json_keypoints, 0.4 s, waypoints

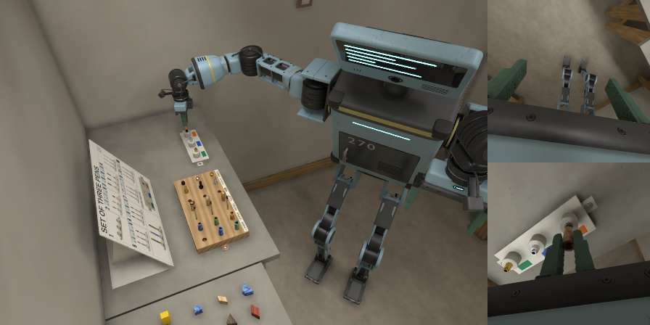R 172 -794 91, 0 0 -100, -85 -53 0, 15. L 484 194 412, 0 0 -100, 0 -100 0, 110. Base. Camera 1069 91 988, -61 -40 -68, -53 85 -2
{"right": {"points": [172.0, -793.9, 211.0, 186.5, -784.5, 91.0, 157.2, -802.8, 91.0]}, "left": {"points": [483.7, 194.1, 532.4, 483.6, 128.6, 412.6, 483.5, 258.6, 412.1]}, "base": [0.0, 0.0, 0.000]}

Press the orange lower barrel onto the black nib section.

{"right": {"points": [169.5, -796.9, 192.5, 177.9, -791.3, 72.5, 160.9, -801.9, 72.5]}, "left": {"points": [483.7, 193.6, 532.3, 483.6, 128.2, 412.5, 483.6, 258.2, 412.1]}, "base": [-0.1, -0.1, 0.000]}
